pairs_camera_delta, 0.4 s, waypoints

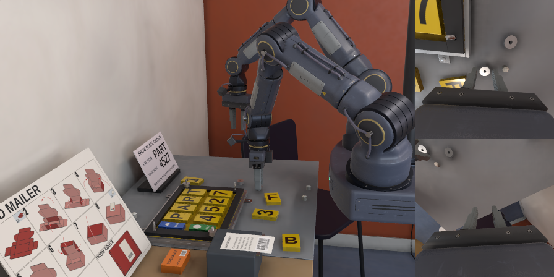R 113 -45 1762, 4 96 28, -80 -14 59, 32. L 167 147 1570, 4 96 28, 23 -28 93, 35. Base. Camera 1413, -4 -96 -28

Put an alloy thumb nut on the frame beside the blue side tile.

R: position x=+0 y=+0 z=+0 rotation rx=+0.0 ry=-0.3 rz=+0.0 | L: position x=+1 y=+7 z=+3 rotation rx=+0.2 ry=+0.9 rz=-0.1 grip=-35 | base forward=+0 left=+0 turn_left=+0.0
